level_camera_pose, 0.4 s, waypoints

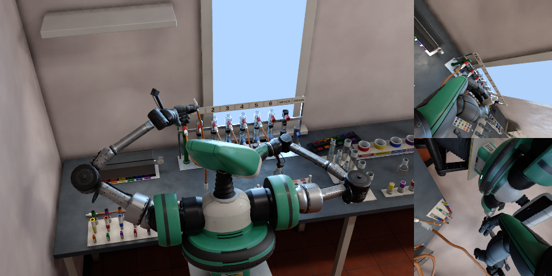R 94 1238 1427, -96 14 26, -26 0 -97, 36, tips 15 21 124, 24 73 125, 7 72 125, -10 40 66, -22 39 59. L -67 1045 1528, 88 4 47, 38 -66 -65, 9, tips 13 -34 124, 24 -58 126, 6 -58 125, -10 -42 56, -22 -41 51. Base. Camera 1520, -1 62 79, 100 2 0
R523810607404514526474500403036t500500500i500500500m500500500r500500500l500500500 L483761632588504547538434435009t500500500i500500500m500500500r500500500l500500500 B500500500

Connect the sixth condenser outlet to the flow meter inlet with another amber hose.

Rr500501500 L486745633592499540532440426000t504479492i498511496m500509495r500501501
